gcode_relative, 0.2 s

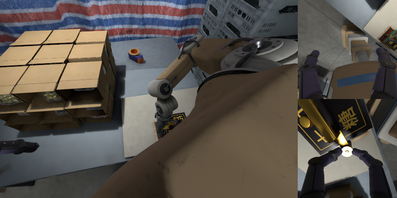R 171 -277 143, 1 0 -100, -34 94 0, 19, tips 0 -19 146, 0 17 146. L 254 127 548, 0 0 -100, 0 -100 0, 126, tips 0 75 146, 0 -74 147. Base. Head -48 56. Camera 62 -55 774, 37 -42 -83, -74 -67 0

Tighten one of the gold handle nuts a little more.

T1 G91 G1 X0.6 Y-0.6 Z-0.4 A0.0 B0.0 C-0.8 S4.5
